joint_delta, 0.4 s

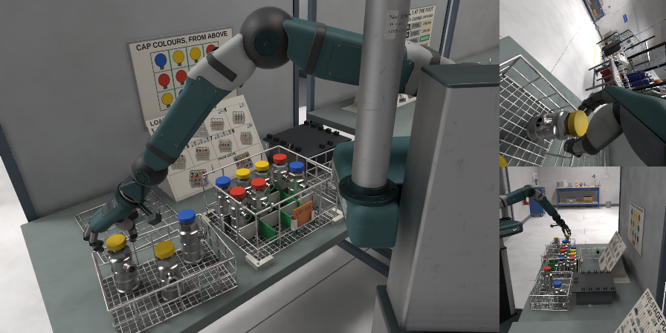R joints -87 65 75 -1 -30, 104 704 899, 31 11 -94, -35 94 0, 59, tips 15 10 125, 24 83 126, 6 83 125. Torso joints 757. Base. Camera -559 307 1443, 88 9 -46, 7 -100 -6

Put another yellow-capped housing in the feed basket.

R503503481538595500t500499500i500500500m500500500 B500500500
